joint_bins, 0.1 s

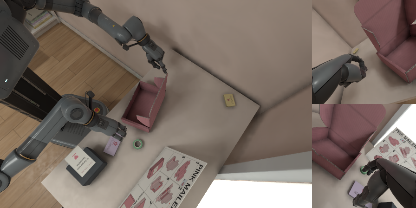R joints 22 41 -49 125 11 -88 69, 500 -106 96, -3 2 -100, 99 -10 -3, 79, tips 17 -1 124, 28 94 125, 6 94 125, -17 93 121. L joints 12 48 -21 111 37 -59 22, 598 264 102, 9 -5 -99, -97 24 -10, 0, tips 35 -77 94, 30 -110 120, 6 -40 65, -13 -37 60. Torso joints 618. Base. Camera 724 -257 878, -8 37 -92, 97 25 1

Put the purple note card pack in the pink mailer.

118 136 131 129 123 138 128 209 128 128 128 128 128 128 128 128 128 128 128 128 135 122 125 121 120 122 138 0 128 128 128 128 128 128 128 128 128 128 128 128 128 128 128 128
